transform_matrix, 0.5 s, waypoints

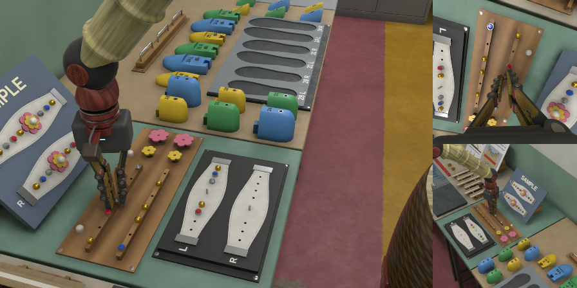R 697 -47 37, 0 0 -100, 96 26 0, 9. Camera 362 523 651, 19 -77 -62, -97 -23 0
matrix: -0.262 0.965 0.000 0.697 0.965 0.262 0.001 -0.047 0.001 0.000 -1.000 0.037; gripper: 0.009

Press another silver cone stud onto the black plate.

matrix: -0.263 0.965 0.001 0.692 0.965 0.263 0.001 -0.047 0.001 0.002 -1.000 0.059; gripper: 0.000
